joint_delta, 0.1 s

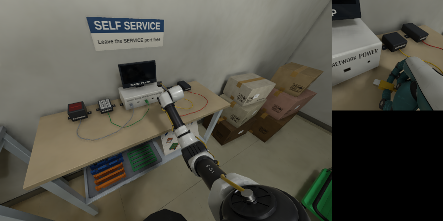R joints 42 25 77 5 -73 60, 653 -457 36, 36 23 -91, 53 -85 0, 4, tips 18 33 106, 18 59 108, 7 45 62, -10 43 56, -22 42 51. Torso joints 244. Base. Head -35 35. Camera 126 -55 548, 59 -47 -66, -57 -82 7

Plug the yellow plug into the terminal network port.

R514446493381462597496t500506497i501491495r500500500l500500500 B500500500
